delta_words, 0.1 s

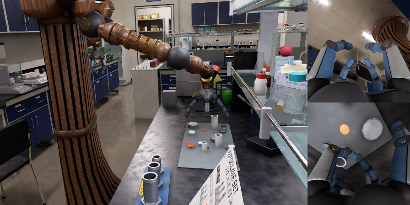R 306 533 1510, 0 100 0, 13 0 99, 19, tips 0 -18 164, 122 0 174, 1 20 163, -127 0 172. L -482 323 2152, 0 100 0, 92 0 -38, 60, tips 0 40 179, 39 0 178, 0 -39 178, -39 0 178. Base. Camera 606, -1 27 96, 100 4 0

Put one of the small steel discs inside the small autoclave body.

R left 7 up 30 near 12 ccw 2 close 15t500514489i494500503m499480485r505500503 L right 0 tipaway 0 close 1t500500500i500500500m500500500r500500500 B500500500
